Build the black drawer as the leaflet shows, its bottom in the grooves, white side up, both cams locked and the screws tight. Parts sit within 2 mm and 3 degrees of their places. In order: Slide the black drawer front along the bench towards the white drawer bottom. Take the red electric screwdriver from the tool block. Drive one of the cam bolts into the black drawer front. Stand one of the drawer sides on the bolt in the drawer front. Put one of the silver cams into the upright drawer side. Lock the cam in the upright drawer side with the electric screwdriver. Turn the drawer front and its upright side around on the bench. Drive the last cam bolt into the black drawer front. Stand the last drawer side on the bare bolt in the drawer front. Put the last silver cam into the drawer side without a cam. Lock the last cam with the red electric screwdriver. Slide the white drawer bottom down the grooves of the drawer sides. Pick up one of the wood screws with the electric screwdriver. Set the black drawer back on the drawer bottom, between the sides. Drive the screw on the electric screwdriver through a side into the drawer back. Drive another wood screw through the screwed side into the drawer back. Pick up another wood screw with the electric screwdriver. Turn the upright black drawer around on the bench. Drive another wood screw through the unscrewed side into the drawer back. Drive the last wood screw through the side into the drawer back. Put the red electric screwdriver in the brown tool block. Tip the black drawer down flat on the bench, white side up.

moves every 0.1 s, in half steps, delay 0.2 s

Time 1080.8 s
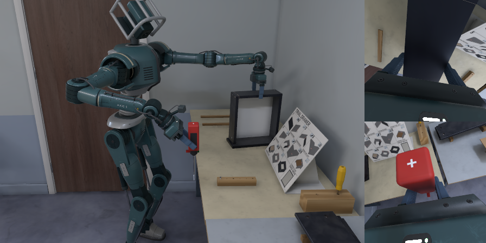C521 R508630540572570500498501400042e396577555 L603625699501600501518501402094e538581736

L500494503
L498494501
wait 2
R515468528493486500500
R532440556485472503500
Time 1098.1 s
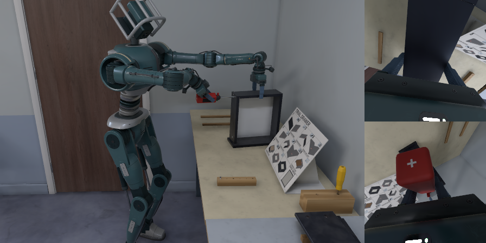C521 R538626682564568535485467593042e487576591 L604625700503600501517500401094e538582737

R518498502
R520498503
hold
hold
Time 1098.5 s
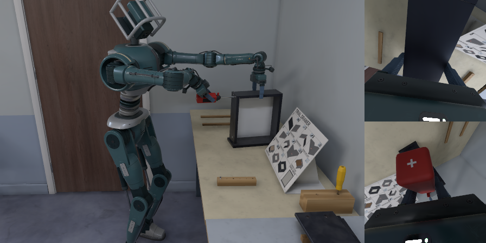C521 R539626682564569535485467593042e488576591 L604625701503600501517500401094e538582737

R520498501
hold
hold
hold
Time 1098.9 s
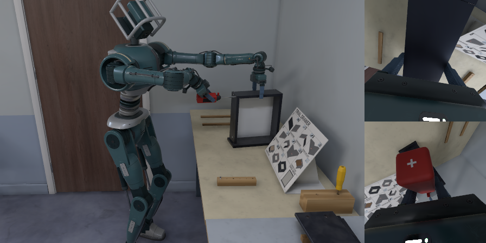C521 R539626682564569535485467593042e488576591 L604625701503600501517500401094e538582737

R520498503
hold
hold
R520498501
